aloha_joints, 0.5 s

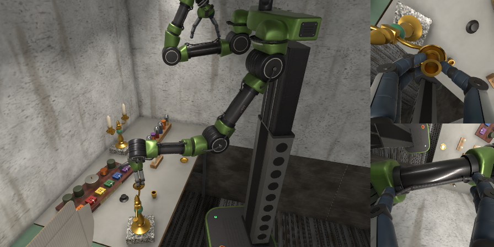R joints -3 76 131 -2 114 1, 269 -208 1615, 0 0 -100, 100 0 0, 126, tips 0 -75 146, 12 74 147, -12 74 147. L joints 13 26 74 38 -91 102, 636 279 1042, 0 2 -100, 37 -93 -2, 20, tips 0 19 144, 12 -18 146, -12 -17 145. Torso joints 830. Base. Camera 464 1181 1854, -5 -87 -49, -100 6 -1
[0.222, 0.448, 1.283, 0.672, -1.596, 1.785, 0.16, 0.000, 0.019, 0.144, 0.012, -0.018, 0.146, -0.012, -0.017, 0.145, -0.049, 1.318, 2.282, -0.034, 1.986, 0.024, 1.00, 0.000, -0.075, 0.146, 0.012, 0.074, 0.147, -0.012, 0.074, 0.147, 0.830, 0.000, 0.000, 0.000]

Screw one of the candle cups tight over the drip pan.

[0.225, 0.525, 1.160, 0.699, -1.776, 1.495, 0.19, 0.000, 0.022, 0.144, 0.012, -0.020, 0.146, -0.012, -0.019, 0.145, -0.047, 1.320, 2.283, -0.033, 1.984, 0.023, 1.00, 0.000, -0.075, 0.146, 0.012, 0.074, 0.147, -0.012, 0.074, 0.147, 0.830, 0.000, 0.000, 0.000]
